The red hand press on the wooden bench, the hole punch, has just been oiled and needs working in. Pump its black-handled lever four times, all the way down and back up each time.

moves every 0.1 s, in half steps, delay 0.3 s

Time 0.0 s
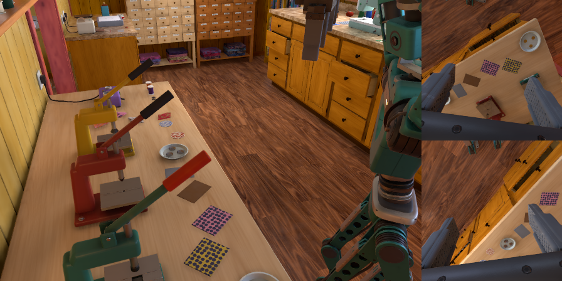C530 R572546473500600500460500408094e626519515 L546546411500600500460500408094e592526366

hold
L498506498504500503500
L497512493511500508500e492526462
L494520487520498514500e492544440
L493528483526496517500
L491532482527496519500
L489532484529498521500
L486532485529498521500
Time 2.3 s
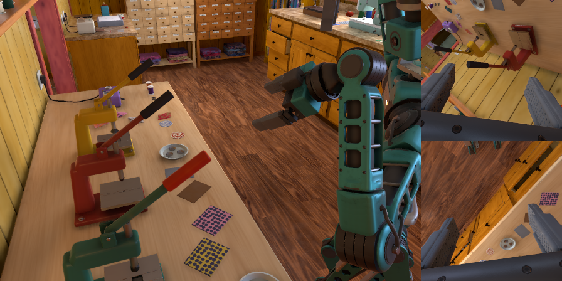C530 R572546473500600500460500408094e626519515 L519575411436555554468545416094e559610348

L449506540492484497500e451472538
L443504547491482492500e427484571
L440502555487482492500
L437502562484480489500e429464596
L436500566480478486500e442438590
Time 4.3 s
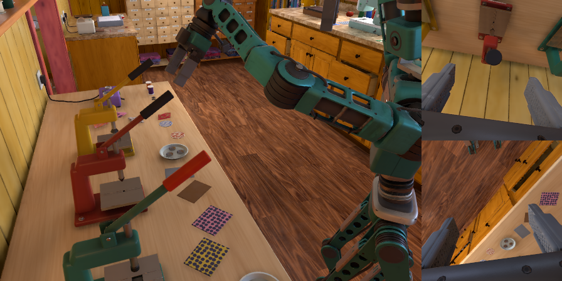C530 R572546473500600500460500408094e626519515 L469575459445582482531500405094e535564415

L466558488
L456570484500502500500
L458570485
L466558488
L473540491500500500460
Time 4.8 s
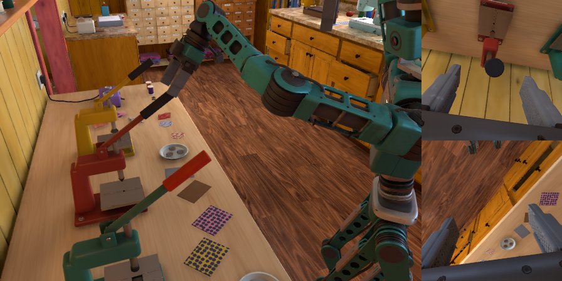C530 R572546473500600500460500408094e626519515 L463584457446582482531500405076e534567413

L483524495500500500460
L492512499500500500460
L498502500500500500460
hold
hold
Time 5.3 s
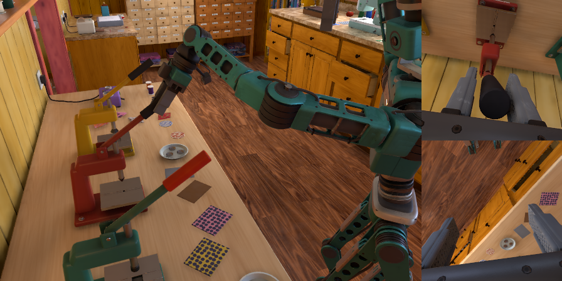C530 R572546473500600500460500408094e626519515 L456596455445582482530500405035e532574412

hold
L508516503498500512500
L515534507494500525500
L519550507490500533500
L519558507490500533500
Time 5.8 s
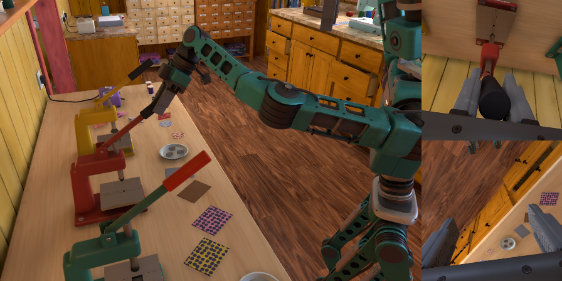C530 R572546473500600500460500408094e626519515 L456597455445581482530500405030e532574412

L515562507490500535500
L511564504488500534500
L508564503488500534500e499528494
L504564503488500534500e499516506
L498564500488500534500e499510518
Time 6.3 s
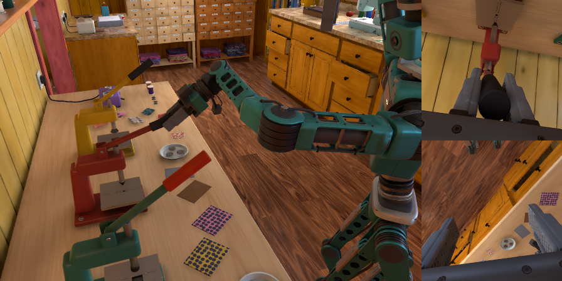C530 R572546473500600500460500408094e626519515 L460610456422557475531500405030e530583402

L494562499488500534500e499510530
L490556498489500531500e501514533
L488546498492500525500e500512535
L492528499496500513500e500508522
hold
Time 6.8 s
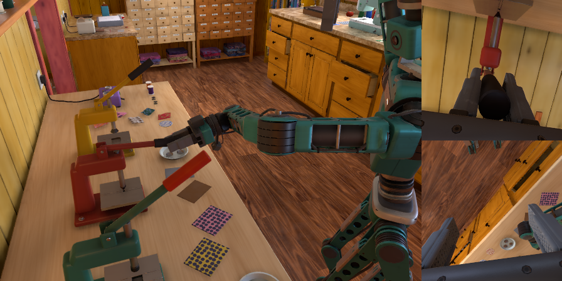C530 R572546473500600500460500408094e626518515 L461627456407524470530500405030e530589405

hold
hold
L502486502502500486500e501470496
L506466503506500475500e502444486
L508448503510500467500
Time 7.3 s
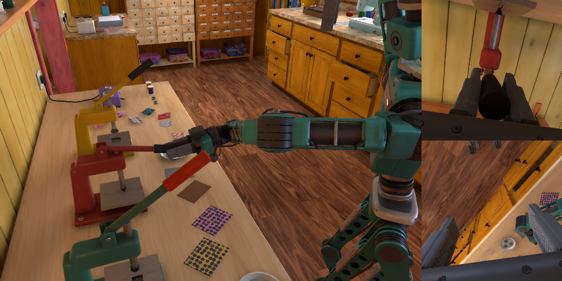C530 R572546473500600500460500408094e626519515 L460631456406515470530500405030e530590409

L506442501510500463500
L502440500510500463500
L498438500510500463500
L494438499510500463500
L490438496510500463500
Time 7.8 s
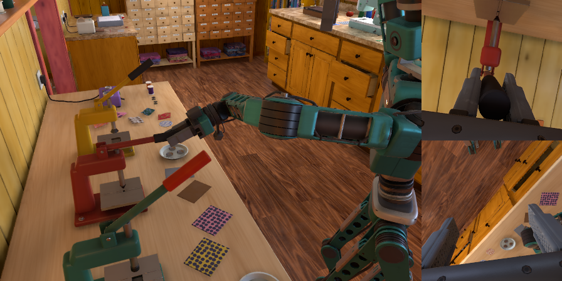C530 R572546473500600500460500408094e626519515 L461621456412538472530500405030e531578405

L485440495510500465500
L481442495510498465500
L479446494510498467500
L481456495509498473500
L496490499503498496500
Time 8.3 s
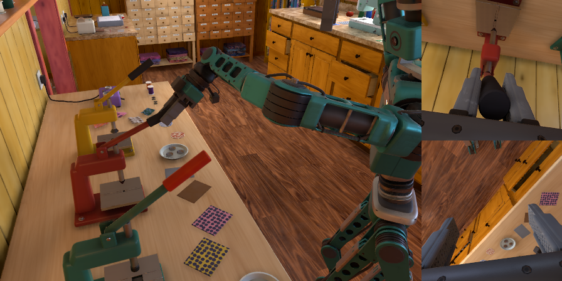C530 R572546473500600500460500408094e626519515 L459603456434572479530499405030e533569404

L513526504494498523500
L521546508490500533500
L521556508490500537500
L519560507490500535500
L515562507490500535500
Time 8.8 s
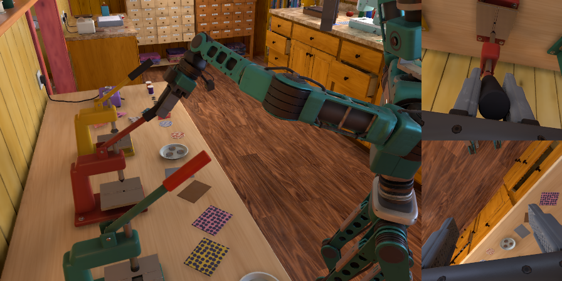C530 R572546473500600500460500408094e626519515 L458600455437575480530500405030e533567407

L510564504488500534500
L506564501488500534500
L500564500488500534500
L496562499488500534500
L492558499488500533500
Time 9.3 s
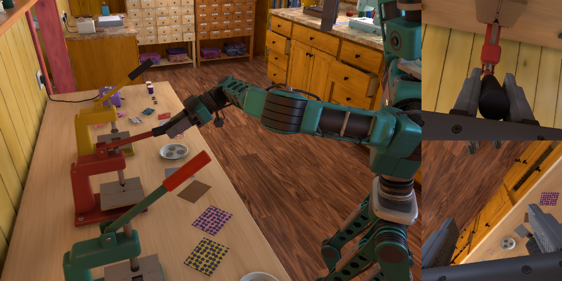C530 R572546473500600500460500408094e626519515 L461615457417549474530500405030e532574403

L490550498491500529500
L492532499493500517500
hold
L504488501502500488500
L508466503507500473500
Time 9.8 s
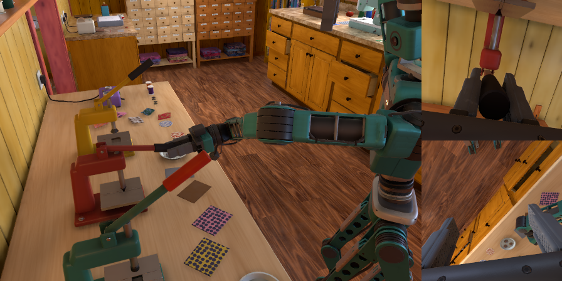C530 R572546473500600500460500408094e626519515 L460631456406515470530500405030e530586410

L508446503510500465500
L506440501510500463500
L502438500510500463500
L498438500510500463500
L494436499510500463500
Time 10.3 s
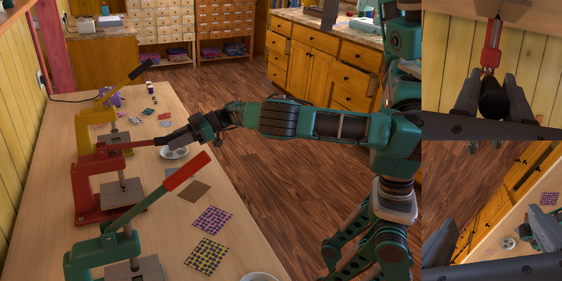C530 R572546473500600500460500408094e626519515 L462623457411535472530500405030e530580407

L490438496510500463500
L487440496510500465500
L483442495510498467500
L479444494510498467500
L481454495509498473500
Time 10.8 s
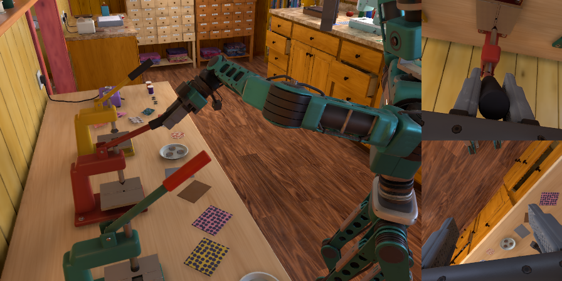C530 R572546473500600500460500408094e626519515 L460606456429567478530500405030e533570403

L498490500501498496500
L513524504494498521500
L521546508490498533500
L523556508488500536500
L521562508488500536500
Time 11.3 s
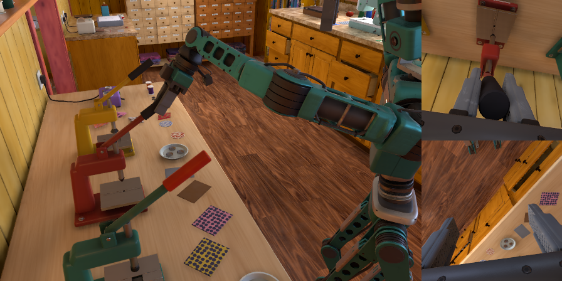C530 R572546473500600500460500408094e626519515 L457598455442580482530500405030e534566409

L517562507488500534500
L511562504488500534500
L506564501488500534500
L502566500488500536500
L496564499488500536500
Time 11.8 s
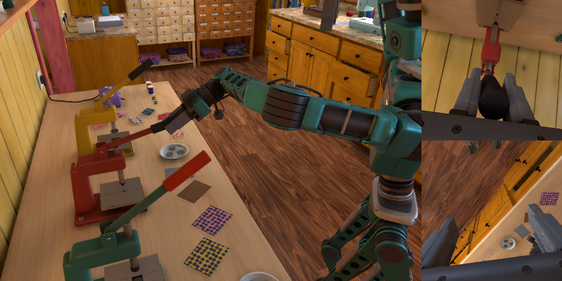C530 R572546473500600500460500408094e626519515 L462613457419553474530500405030e532571403

L494560499488500533500
L492550499491500527500
L494534499493500517500
hold
L504488501502500488500
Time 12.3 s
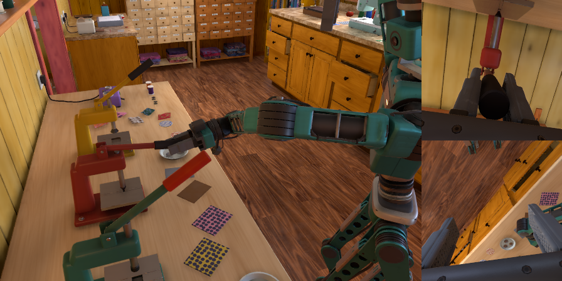C530 R572546473500600500460500408094e626519515 L461629456407520471530500405030e530582409

L510464504507500473500
L510446504510500465500
L508440501510498463500
L504438501510498463500
L500438500510500463500
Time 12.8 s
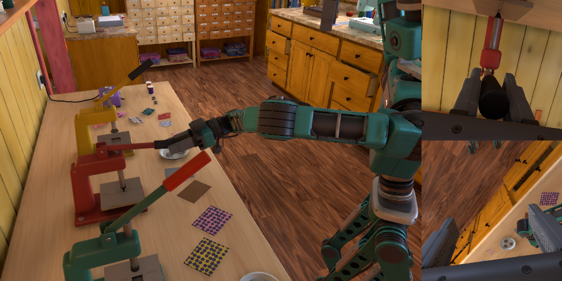C530 R572546473500600500460500408094e626519515 L462626457408528471530500405030e530582409

L496438499510500465500
L490438496510500465500
L487436496510500465500
L483438495510498465500
L479442494510498467500
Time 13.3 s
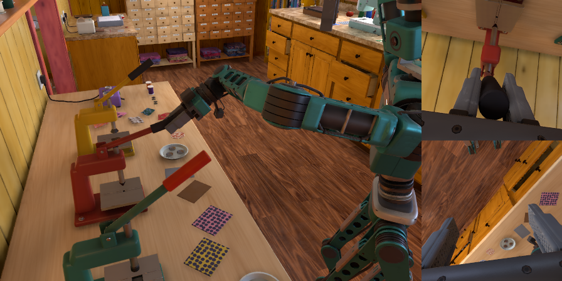C530 R572546473500600500460500408094e626519515 L461609456424561476530500405030e532571403

L481454495509498473500
L498490500501498496500
L515528505494498523500
L523548508490498535500
L523556508490500537500
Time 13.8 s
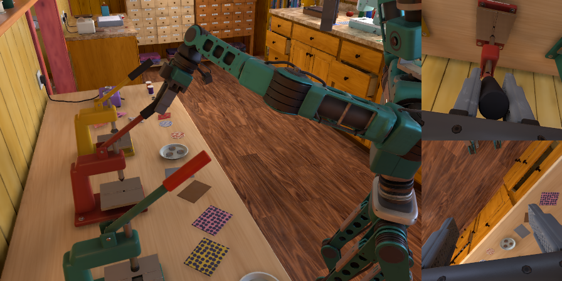C530 R572546473500600500460500408094e626519515 L457596455446582483530500405030e534565410

L519560507490500535500
L517562505488500534500
L511564504488500534500
L506564503488500534500
L502564500488500536500
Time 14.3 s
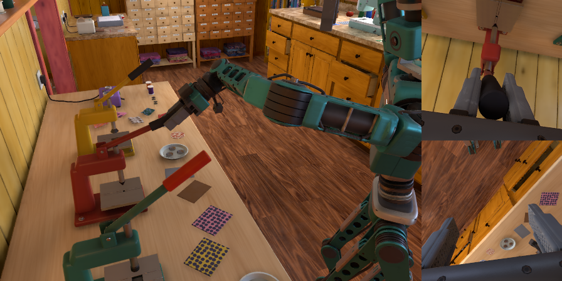C530 R572546473500600500460500408094e626519515 L461608456424561476530500405030e533569403

L498564500488500536500
L492562499488500534500
L490556498489500529500
L494534499493500517500
L498514500
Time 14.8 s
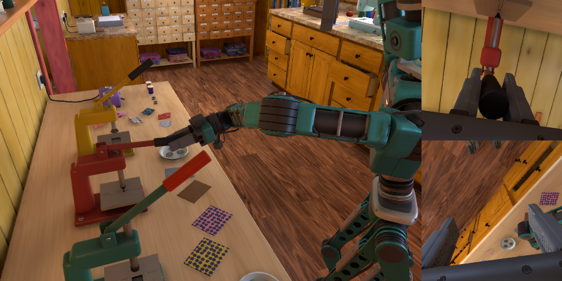C530 R572546473500600500460500408094e626519515 L462627457408525471530500405030e531579408

hold
hold
L504490501502500488500
L508470503506500477500
L510450504507500469500
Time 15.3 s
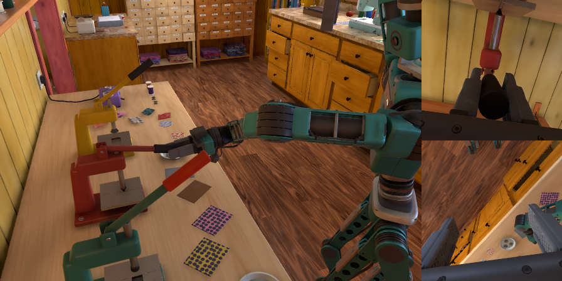C530 R572546473500600500460500408094e626519515 L461631456406514470530500405030e530585412

L508442501510500465500
L504438501510498463500
L500438500510500463500
L496436499510500463500
L492438499510500465500
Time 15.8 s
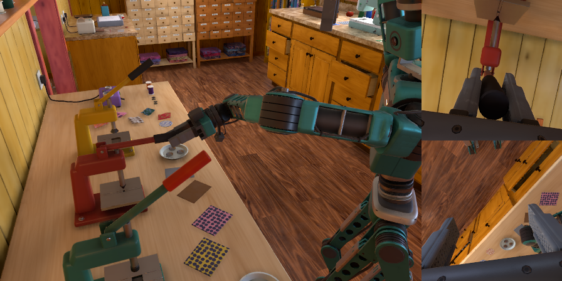C530 R572546473500600500460500408094e626519515 L462620457413540473530500405030e531576406

L489438496510500465500
L485440495510498465500
L483444495509498469500
L483454495508498475500
L490472498504500487500
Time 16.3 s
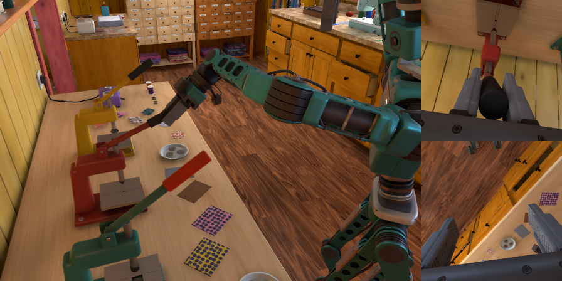C530 R572546473500600500460500408094e626519515 L460603456433571479530500405030e533567403

hold
hold
L502496500500500502514
hold
hold
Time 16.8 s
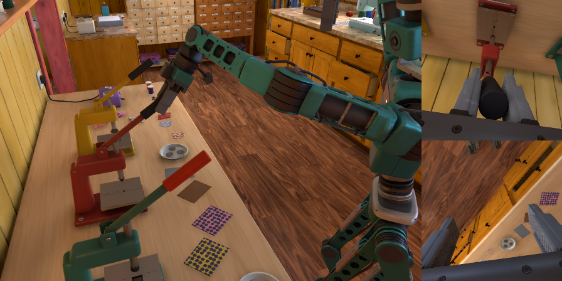C530 R572546473500600500460500408094e626519515 L457596455445582483530500405029e534565410

hold
L500498500500498500540
L511482504500498500540
L525462508500500500538
L540440513
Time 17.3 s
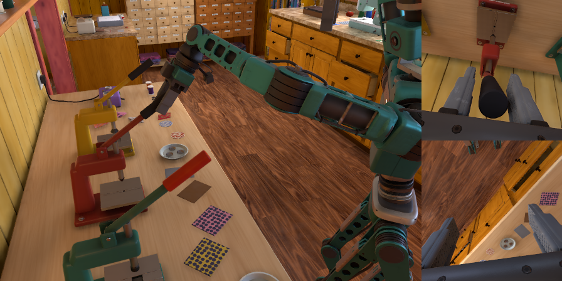C530 R572546473500600500460500408094e626519515 L457596455445582483530500405048e534565409

L550424515
L554420517
L550424517
L540440513
L529458507
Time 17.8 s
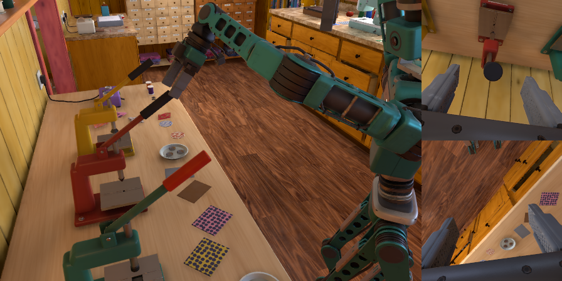C530 R572546473500600500460500408094e626519515 L467581458445582483530500405083e537558410

L514480502
hold
hold
hold
hold
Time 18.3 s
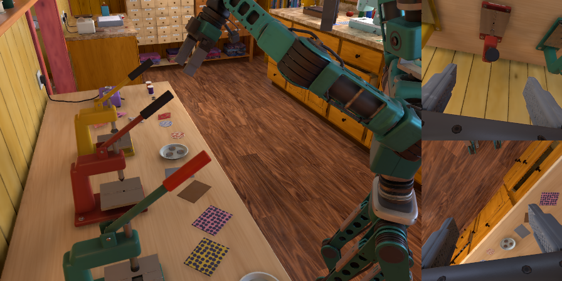C530 R572546473500600500460500408094e626519515 L475569461445582483530500405090e541551412

hold
hold
hold
hold
hold
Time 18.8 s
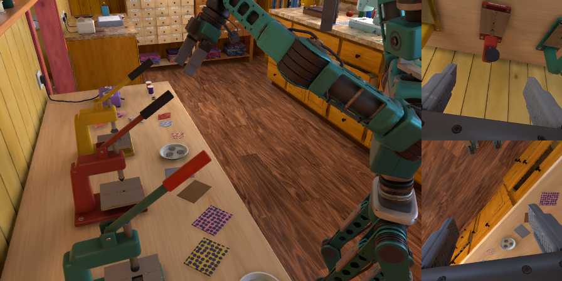C530 R572546473500600500460500408094e626519515 L475569461445582482530500405090e541551412

hold
hold
hold
hold
hold
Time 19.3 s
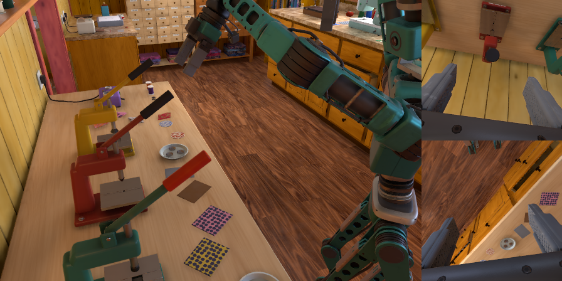C530 R572546473500600500460500408094e626519515 L475569461445582482530500405090e541551412

hold
hold
hold
hold
hold
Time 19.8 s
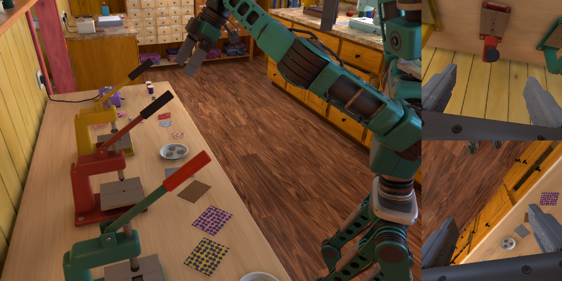C530 R572546473500600500460500408094e626519515 L475569461445582482530500405090e541551412

done
